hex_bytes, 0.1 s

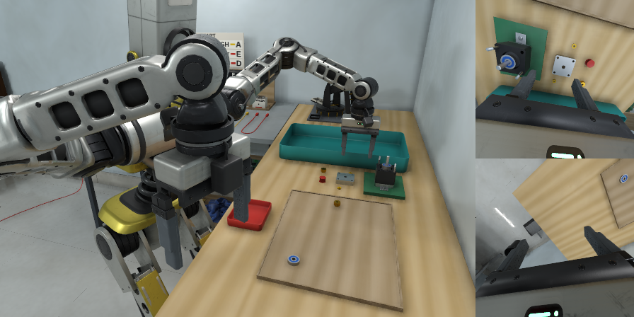R -42 271 363, 0 100 0, 66 0 75, 110. L 374 460 1025, 0 100 0, -94 0 34, 71. Base. Camera 1369, -1 42 91, 100 3 0

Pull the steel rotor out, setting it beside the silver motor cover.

80080080080080080000080C71077C80A7FF8025B1800800800
